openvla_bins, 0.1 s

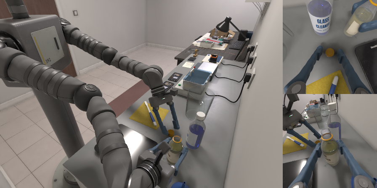R 122 190 515, 61 -13 78, 77 35 -54, 48. L 131 155 649, 31 95 0, -87 29 -40, 48. Camera 526, -2 -83 -56

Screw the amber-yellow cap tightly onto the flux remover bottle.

128 128 128 128 128 128 81 128 129 128 128 128 128 98
